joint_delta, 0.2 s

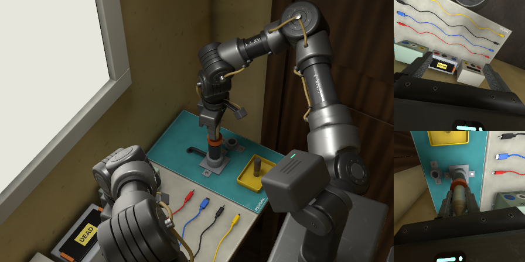R joints -53 122 33 106 -61 11 130, 456 -486 151, 0 0 -100, -3 100 0, 24. L joints 146 -8 -131 99 -30 48 -157, 457 -11 356, 0 0 -100, 0 100 0, 110. Torso joints 728. Camera -5 590 1591, 27 -57 -78, -91 -41 -2

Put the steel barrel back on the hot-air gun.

R494498508499495498609515
